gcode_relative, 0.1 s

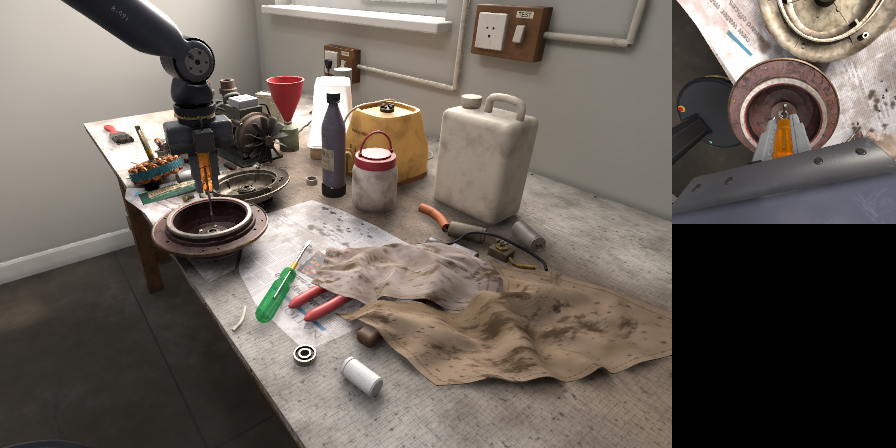R 583 50 123, 0 1 -100, 99 -14 0, 19. Base. Camera 348 -702 461, 50 71 -49, 82 -58 0

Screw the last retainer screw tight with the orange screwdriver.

G91 G1 X0.0 Y0.0 Z0.0 A-0.1 B-0.2 C12.3 S0.1
